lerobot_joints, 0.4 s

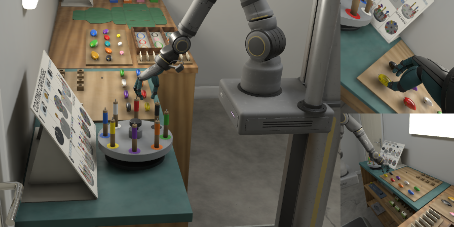R joints 51 22 30 136 -31 -10 6, 429 -88 67, 1 0 -100, 100 1 1, 25, tips 13 20 105, 20 58 106, 6 58 106. Torso joints 583. Base. Camera 619 1561 785, -15 -89 -43, -99 14 5
{"j1.pos": 50.9, "j2.pos": 21.7, "j3.pos": 30.1, "j4.pos": 135.6, "j5.pos": -31.1, "j6.pos": -9.9, "j7.pos": 5.7, "grip.pos": 31, "thumb_x.pos": 12.8, "thumb_y.pos": 20.3, "thumb_z.pos": 104.9, "index_x.pos": 20.1, "index_y.pos": 58.0, "index_z.pos": 105.8, "middle_x.pos": 5.6, "middle_y.pos": 58.4, "middle_z.pos": 105.6, "t1.pos": 582.9, "forward.pos": 0.0, "left.pos": 0.0, "turn_left.pos": 0.0}

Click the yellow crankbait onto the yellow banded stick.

{"j1.pos": 49.2, "j2.pos": 21.9, "j3.pos": 28.4, "j4.pos": 135.7, "j5.pos": -30.1, "j6.pos": -10.6, "j7.pos": 4.8, "grip.pos": 32, "thumb_x.pos": 12.8, "thumb_y.pos": 20.4, "thumb_z.pos": 104.9, "index_x.pos": 20.1, "index_y.pos": 57.9, "index_z.pos": 105.8, "middle_x.pos": 5.6, "middle_y.pos": 58.4, "middle_z.pos": 105.6, "t1.pos": 582.9, "forward.pos": 0.0, "left.pos": 0.0, "turn_left.pos": 0.0}
